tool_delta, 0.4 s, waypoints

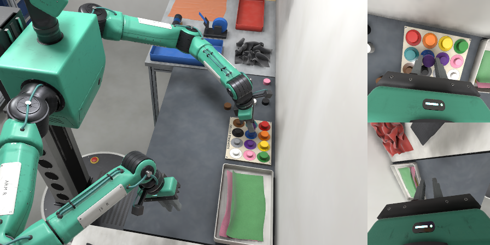R -34 940 493, 42 91 -7, -89 42 16, 20. L 265 1026 888, 34 94 -6, -18 0 -98, 31. Base. Camera 1092, 0 75 66, 100 0 0

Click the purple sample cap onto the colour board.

L497543515500500500494 B500500500
